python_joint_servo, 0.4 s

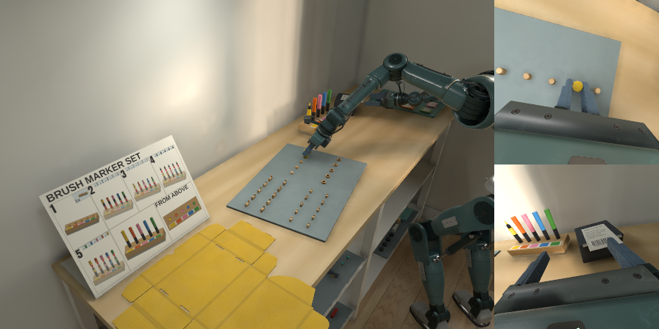R joints 79 -9 -114 47 -45 -16 -34, 654 209 108, 67 72 -18, 73 -68 0, 110. L joints 102 19 119 92 -67 -47 98, 361 673 39, 35 35 -87, 70 -71 0, 17. Torso joints 352. Base. Camera -836 1264 795, 82 -23 -53, -27 -96 0
right.servo_j([1.385, -0.164, -1.996, 0.816, -0.784, -0.282, -0.600])
right.gripper.move(0.110)
left.servo_j([1.779, 0.338, 2.074, 1.597, -1.169, -0.826, 1.714])
left.gripper.move(0.017)
torso.move(0.352)
base.move(0.000, 0.000, 0.000)

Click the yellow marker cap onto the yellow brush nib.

left.servo_j([1.812, 0.324, 2.041, 1.615, -1.205, -0.842, 1.736])
left.gripper.move(0.000)
